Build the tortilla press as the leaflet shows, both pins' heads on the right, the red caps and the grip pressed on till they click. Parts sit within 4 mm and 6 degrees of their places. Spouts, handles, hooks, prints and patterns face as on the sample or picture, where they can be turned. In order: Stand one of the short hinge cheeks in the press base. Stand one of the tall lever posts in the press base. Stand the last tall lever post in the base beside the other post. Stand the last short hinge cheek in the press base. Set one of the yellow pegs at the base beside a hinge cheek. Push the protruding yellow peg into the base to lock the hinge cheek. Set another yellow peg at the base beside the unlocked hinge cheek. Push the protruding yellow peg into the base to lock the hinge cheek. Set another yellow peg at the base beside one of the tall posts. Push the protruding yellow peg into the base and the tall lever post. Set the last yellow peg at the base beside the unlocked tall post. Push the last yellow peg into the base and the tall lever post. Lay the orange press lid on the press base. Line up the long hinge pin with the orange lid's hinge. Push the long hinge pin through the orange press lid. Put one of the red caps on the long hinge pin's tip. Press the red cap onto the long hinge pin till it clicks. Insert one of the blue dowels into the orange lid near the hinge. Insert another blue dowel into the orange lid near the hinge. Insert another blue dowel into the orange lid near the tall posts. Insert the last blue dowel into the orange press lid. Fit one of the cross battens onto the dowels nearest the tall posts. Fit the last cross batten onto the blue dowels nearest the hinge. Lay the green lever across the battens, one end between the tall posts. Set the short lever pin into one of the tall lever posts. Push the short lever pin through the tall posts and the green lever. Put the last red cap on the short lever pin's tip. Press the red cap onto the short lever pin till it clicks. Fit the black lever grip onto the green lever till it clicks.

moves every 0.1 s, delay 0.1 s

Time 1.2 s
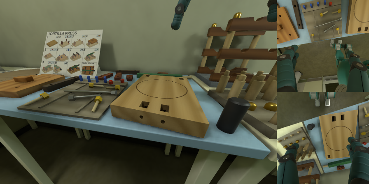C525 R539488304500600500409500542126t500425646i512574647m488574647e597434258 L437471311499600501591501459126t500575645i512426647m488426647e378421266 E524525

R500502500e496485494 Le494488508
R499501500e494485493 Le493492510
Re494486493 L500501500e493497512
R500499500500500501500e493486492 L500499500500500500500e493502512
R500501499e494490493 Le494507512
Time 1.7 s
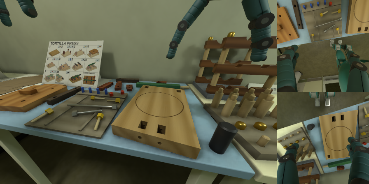C525 R538503303501600500409500542126t500425646i512574647m488574647e593440253 L437486309499600500591501459126t500575645i512426647m488426647e374433270 E524525

R500499500e494491493 L501499500e495509510
Re494494495 L501499499e497508508
R500498500 L500498499e498505504
Le499502502
hold
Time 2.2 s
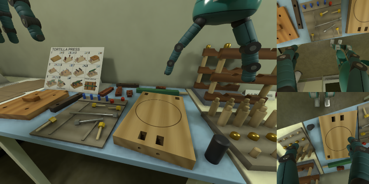C525 R538511302500600500409500542126t500425646i512574647m488574647e590445250 L436493309499600500591501459126t500575645i512426647m488426647e372444273 E524525

hold
hold
hold
R500498500
L500499500 E490506
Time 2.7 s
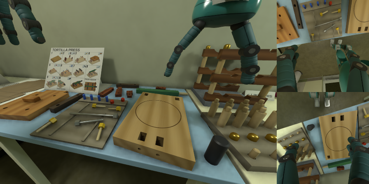C525 R538511302500600500409500542126t500425646i512574647m488574647e590445250 L436493309499600500591501459126t500575645i512426647m488426647e372444273 E524525

E465522
E436540
E416552
E418551
E442536
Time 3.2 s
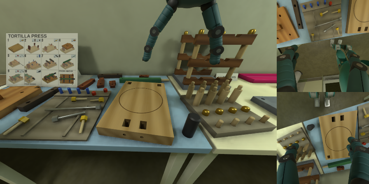C536 R513507311500600500401500512126t500425646i512574647m488574647e579441278 L415489287499600500599501489126t500575645i512426647m488426647e364440233 E506536

hold
hold
hold
hold
hold
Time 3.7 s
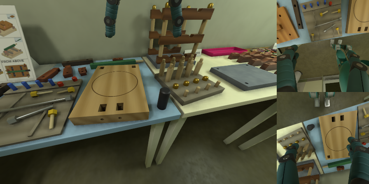C540 R504505313500600500400500502126t500425646i512574647m488574647e573439286 L409487278499600500600501500126t500575645i512426647m488426647e365439219 E500540

hold
Lt500497500i500505500m500505500
Lt500494500i500510501m500510501
Lt500479505i500511501m500511501
Lt500456507i500512501m500512501
Lt500457505i500512500m500512500
Lt500467500i500511499m500511499
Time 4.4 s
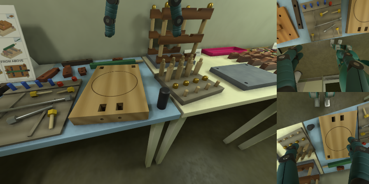C540 R504505313500600500400500502126t500425646i512574647m488574647e573439286 L409487278499600500600501500072t500532652i512444648m488444648e365439219 E500540

Lt500482496
Lt500488495
Lt500490495
hold
hold
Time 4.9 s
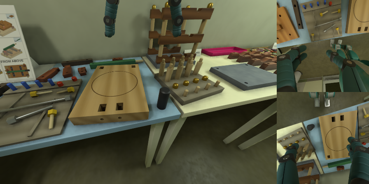C540 R504505313500600500400500502126t500425646i512574647m488574647e573439286 L409487278499600500600501500050t500515646i512449647m488449647e365439219 E500540

hold
B500500499
B502502493
B506505481
B510508466
B514510453
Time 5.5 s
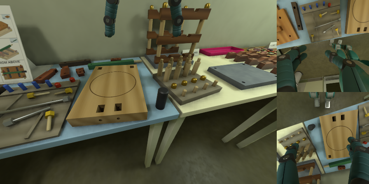C540 R504505313500600500400500502126t500425646i512574647m488574647e573439287 L409487278499600500600501500048t500514646i512449647m488449647e364439219 E500540

B517512442
B520514435
B521516430
B522516427
B522516427
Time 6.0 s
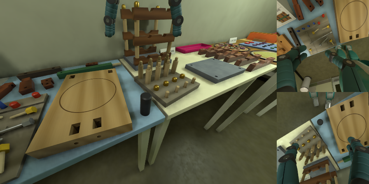C540 R504505313500600500400500502126t500425646i512574647m488574647e574439286 L409487278499600500600501500048t500514646i512449647m488449647e365439219 E500540

B521515431
B519513437
B516511446
B512509457
B508507470
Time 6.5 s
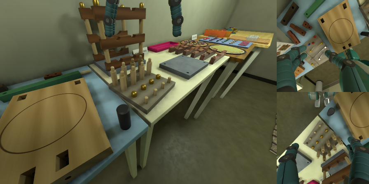C540 R504505313500600500400500502126t500425646i512574647m488574647e574439286 L409487278499600500600501500048t500514646i512449647m488449647e364439221 E500540

B505504485
hold
hold
hold
hold
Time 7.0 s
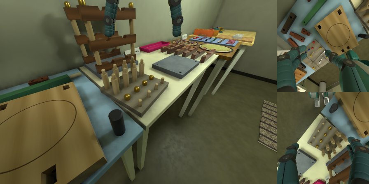C540 R504505313500600500400500502126t500425646i512574647m488574647e573439286 L409487278499600500600501500048t500514646i512449647m488449647e365439219 E500540

hold
L498508511500501500500
L496517522500503501500
L494526533499508501500
L492531542498513502500
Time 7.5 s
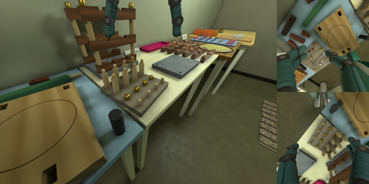C540 R504505313500600500400500502126t500425646i512574647m488574647e573439286 L408492284499600500600501496048t500514646i512449647m488449647e364448228 E500540

L492535546497517503500
L492536547497520503500
L492536547496523503500e516527539
L492535547496524503500e519517537
L491535547496524503500e522516537
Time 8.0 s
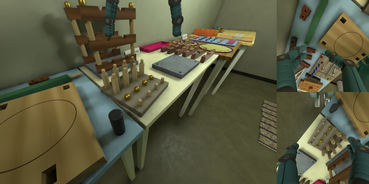C540 R504505313500600500400500502126t500425646i512574647m488574647e573439286 L403512308494600493592503461048t500514646i512449647m488449647e371465251 E500540

L491536547496524503500
L491536548496523502500
L491535547496521502500
L491538543496518502500
L491540538497515501500
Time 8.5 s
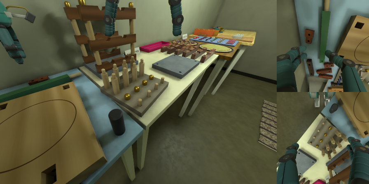C540 R504505313500600500400500502126t500425646i512574647m488574647e573439286 L397534335486598486567499425048t500514646i512449647m488449647e389475271 E500540

L493537524499510501500
L495530511
L496517503
hold
hold
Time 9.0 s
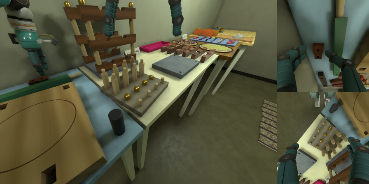C540 R504505313500600500400500502126t500425646i512574647m488574647e574439287 L395547341484598486560498420048t500514646i512449647m488449647e397480276 E500540

L500500500
L500502500
L498507498
L497513495499500500500
L497516495
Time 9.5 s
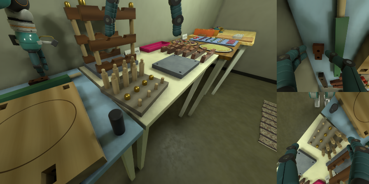C540 R504505313500600500400500502126t500425646i512574647m488574647e573439287 L394549341484598486560498420048t500514646i512449647m488449647e396482276 E500540

L498515497
L497513498
L498512498
L499508499
hold
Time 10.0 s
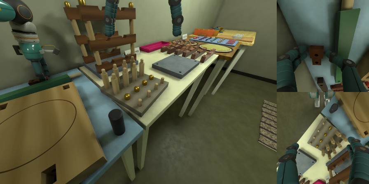C540 R504505313500600500400500502126t500425646i512574647m488574647e573439286 L393556339484598486560498420048t500514646i512449647m488449647e397484275 E500540

hold
Lt500488496i500499500m500509500
Lt500480491i500508500m500520500
Lt500482491i500522500
Lt500485490i500521500m500519499
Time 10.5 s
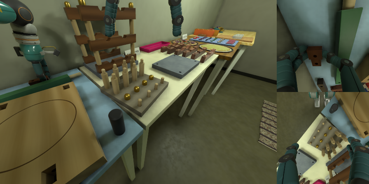C540 R504505313500600500400500502126t500425646i512574647m488574647e573439287 L393556339484598486560499420034t500504642i512452647m488455647e397485275 E500540

Lt500479485m500529497
Lt500476483i500516500
hold
Lt500478484
Li500518499m500529496
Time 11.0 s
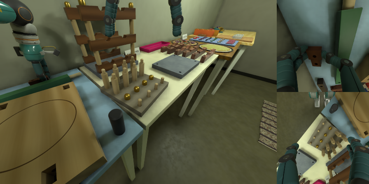C540 R504505313500600500400500502126t500425646i512574647m488574647e573439287 L393556339484598486560499420032t500502640i512452647m488455648e396485275 E500540

hold
hold
L501489499500498499500
L502477497501494499500
L505471495505482498500
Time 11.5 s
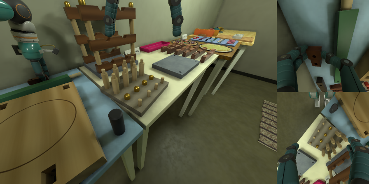C540 R504505313500600500400500502126t500425646i512574647m488574647e574439286 L394549339485598487566500425032t500502640i512452647m488455648e394482274 E500540

L508475491508470497500
L509482489509462494500
L509486490509460491500
L509489491509460489500
L508491491508460487500e479505473
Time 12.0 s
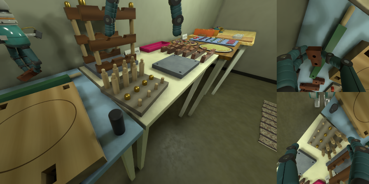C540 R504505313500600500400500502126t500425646i512574647m488574647e574439286 L399541334504600501599496486032t500502640i512452647m488455648e381480263 E500540

L507492491506460484500
L507492492505461482500
L507494491503462481500
L507494492501462479500
L506494492499464477500
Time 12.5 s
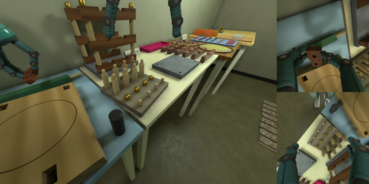C540 R504505313500600500400500502126t500425646i512574647m488574647e573439286 L403537330528594519581466547032t500502640i512452647m488455648e371483247 E500540

L506495492498465475500
L506495492496466473500
L506495493494468472500
L505496493492470471500
L506496493491472469500
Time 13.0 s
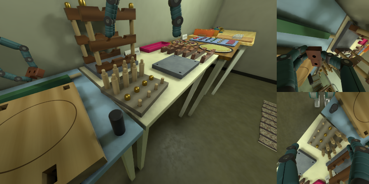C540 R504505313500600500400500502126t500425646i512574647m488574647e573439286 L407534327554575539515447583032t500502640i512452647m488454648e365485231 E500540

L506496493489474468500
L507497493487476468500
L507497493485478467500
L507497493484479467500
L507497494482481467500
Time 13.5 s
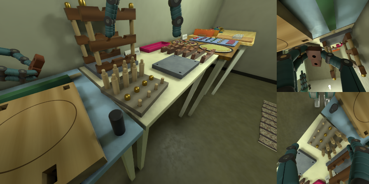C540 R504505313500600500400500502126t500425646i512574647m488574647e573439286 L412532323571548552450481585032t500502640i512452647m488454648e364493219 E500540

L507497494481484466500
L508498493479486466500
L508498493477488467500
L509497493474489469500
L510497493472490470500
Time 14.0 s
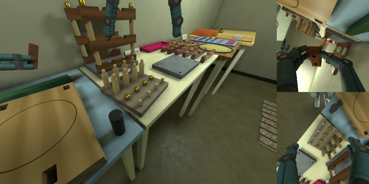C540 R504505313500600500400500502126t500425646i512574647m488574647e573439286 L416529320578524558439550561032t500502640i512452647m488454648e366499213 E500540

L510497493470491472500
L509498493468492474500
L510497493467492475500
L510498493466492475500
L510499492466492475500
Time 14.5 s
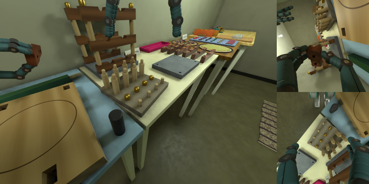C540 R504505313500600500400500502126t500425646i512574647m488574647e573439286 L422528316578520559471595506032t500502640i512452647m488455648e363492213 E500540

L511499492467492475500
L512499492467492475500
L512499493467492475500
L512500493467492475500e498491502
L513501492466492475500
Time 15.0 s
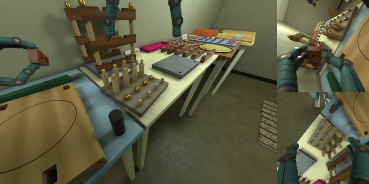C540 R504505313500600500400500502126t500425646i512574647m488574647e573439286 L428527312578520559520582446032t500502640i512452647m488454648e361484214 E500540

L515500492466492475500
L515499495467492475500
L510503502467492475500
L505507508468492477500
L501515509476494483500
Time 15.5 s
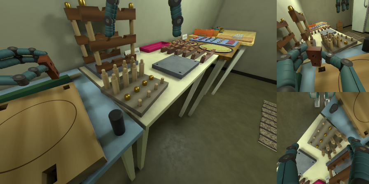C540 R504505313500600500400500502126t500425646i512574647m488574647e573439286 L434530312578521559557513419032t500502640i512452647m488454648e361480219 E500540

L499522506486496489500
L500516502493498495500
L500505500498500499500
L500500500
hold
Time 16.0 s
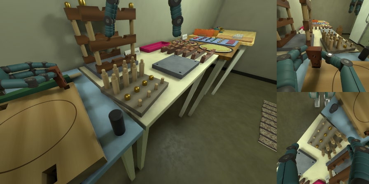C540 R504505313500600500400500502126t500425646i512574647m488574647e573439286 L434535313578521559560501420032t500502640i512452647m488454648e362484221 E500540

L501500500501499501500
L504501501504493504500
L507504500507488507500
L505507499506490506500
L502508500504494504500
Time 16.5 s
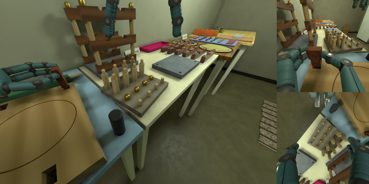C540 R504505313500600500400500502126t500425646i512574647m488574647e573439286 L436537313569521569569512428032t500502640i512452647m488454648e363492215 E500540

L501509501
L501511501
L500511500
L499516499
L499519500
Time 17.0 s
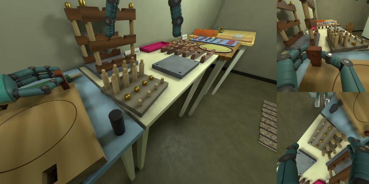C540 R504505313500600500400500502126t500425646i512574647m488574647e573439286 L436541314567520571570515430031t500501639i512452647m488454648e365497213 E500540

L500519501
L500519500
L499518500
L500513500
hold
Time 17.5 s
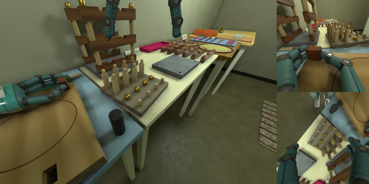C540 R504505313500600500400500502126t500425646i512574647m488574647e573439287 L436547314567520572570516430031t500501639i512451647m488454648e366501214 E500540

L500507500
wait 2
L500504500
L500502500
L500501501
hold
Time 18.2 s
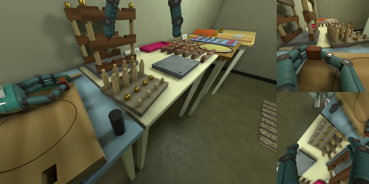C540 R504505313500600500400500502126t500425646i512574647m488574647e573439286 L436547314567521572570515430031t500501639i512451647m488454648e366500214 E500540

hold
hold
Lt500496496i500498500m500501500
Lt500513502i500496500m500493500
Lt500518502i500495500m500490500
Lt500521502m500490499
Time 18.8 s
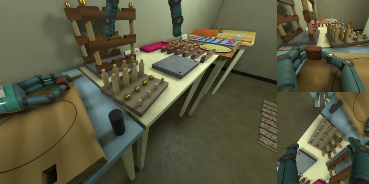C540 R504505313500600500400500502126t500425646i512574647m488574647e573439286 L436547314567521571570514430045t500510640i512448647m488449648e366500214 E500540

Lt500508503i500500499m500498499
Lt500498503i500502499m500503499
Lt500494504m500505500
Li500501500m500503500
hold
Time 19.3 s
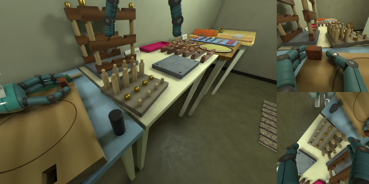C540 R504505313500600500400500502126t500425646i512574647m488574647e573439286 L436547314567521571570514430049t500515645i512449646m488448647e366500214 E500540

Lm500501499
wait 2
L494497493
L489494488
L492496491
hold
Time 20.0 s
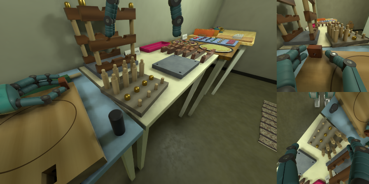C540 R504505313500600500400500502126t500425646i512574647m488574647e573439286 L433545311567521571570514430048t500514645i512449647m488449646e365497211 E500540

hold
hold
L495493493501500503500t500521500i500518500m500517500
L492484485502501508500
L496479482506505520500
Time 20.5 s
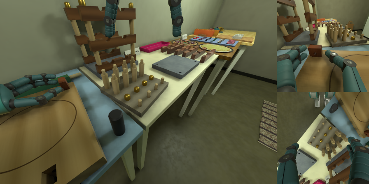C540 R504505313500600500400500502126t500425646i512574647m488574647e573439286 L431542307566524571569519430051t500528646i512460647m488460647e363492208 E500540

L502478484510510532500t500507500i500506500
L506480486511513537500
L508483488510514536500
L507487491508514529500
L505490493505512522500
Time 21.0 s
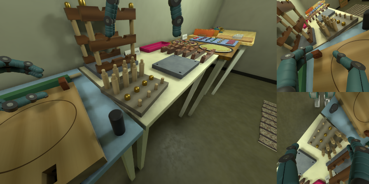C540 R504505313500600500400500502126t500425646i512574647m488574647e573439286 L434533301559549564530561426052t500535646i512466647m488466646e359465213 E500540

L504492495504511519500
L504493495504511518500e504471514
L503493495503511517500e504479509
L503493494503512517500
L504493495503513517500
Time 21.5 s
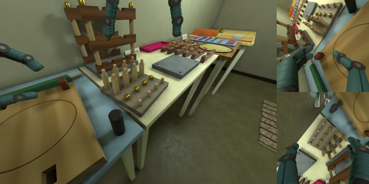C540 R504505313500600500400500502126t500425646i512574647m488574647e573439286 L436529297551565556487570430052t500535646i512466647m488466646e362450220 E500540

L505493495503513517500
L506492494503518521500
L506490492503523525500
L507488490502527527500
L507487489501530528500
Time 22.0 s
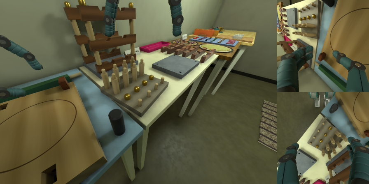C540 R504505313500600500400500502126t500425646i512574647m488574647e573439286 L438524294540579546443561444052t500535646i512466647m488466646e363448224 E500540

L504489488500533527500
L499492488498534525500
L492495494496535524500
L486498502495536523500
L482500509493537520500
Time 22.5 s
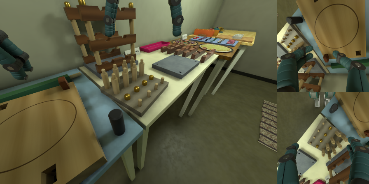C540 R504505313500600500400500502126t500425646i512574647m488574647e573439287 L437520289519595524402521495052t500535646i512466647m488466646e365451236 E500540

L480500514491537518500
L480500516492531514500
L480500516494523510500
L485500511496513506500
hold
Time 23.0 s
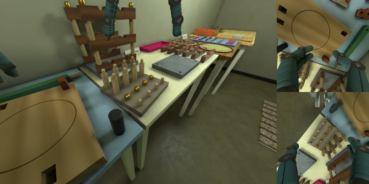C540 R504505313500600500400500502126t500425646i512574647m488574647e573439286 L426520296501600505411499546052t500535646i512466647m488466646e369454246 E500540

hold
hold
B500500501
B499501508
B499504518
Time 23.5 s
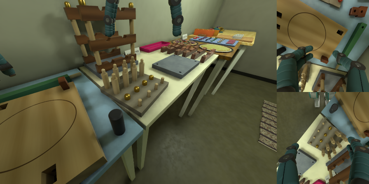C540 R504505313500600500400500502126t500425646i512574647m488574647e573439286 L425520296500600504412498548052t500535646i512466647m488466646e369455246 E500540

B499506530
B498508541
B497511551
B496513559
B496513565
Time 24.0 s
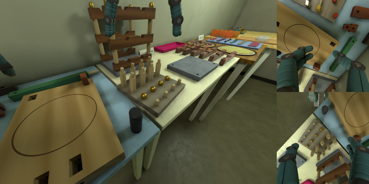C540 R504505313500600500400500502126t500425646i512574647m488574647e573439286 L425520296500600504412498548052t500535646i512466647m488466646e369455246 E500540

B496514571
B496515575
B495516577
B495516577
B495515576
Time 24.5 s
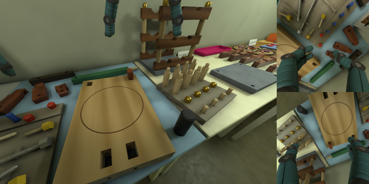C540 R504505313500600500400500502126t500425646i512574647m488574647e570439288 L425520296500600504412498548052t500535646i512466647m488466646e367454242 E500540

B496515573
B496514568
B496512561
B497511553
B498509544
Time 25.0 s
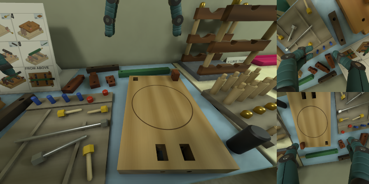C540 R504505313500600500400500502126t500425646i512574647m488574647e574439287 L425520296500600504412498548052t500535646i512466647m488466646e369455246 E500540

B498507534
B499504523
B500502512
hold
hold
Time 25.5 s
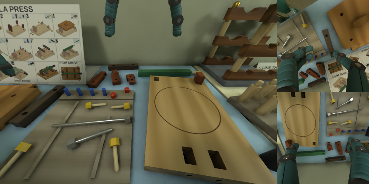C540 R504505313500600500400500502126t500425646i512574647m488574647e574439286 L425520296500600504412498548052t500535646i512466647m488466646e369455246 E500540

hold
hold
R499501501t500501500i500499500m500499500
R494508506t500509500i500491500m500491500
R487516512501499500500t500512500i500488500m500488500
